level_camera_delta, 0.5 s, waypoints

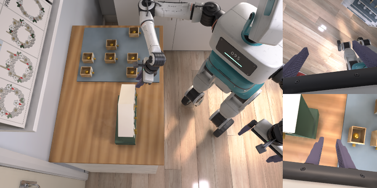R -58 1169 560, -38 93 0, 2 1 100, 36. L 414 943 169, 0 100 0, -65 0 76, 128. Base. Camera 2126, -3 92 39, 100 3 0

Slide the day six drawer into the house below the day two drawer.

R352511635501501500500 L500500500500500500500 B500500500
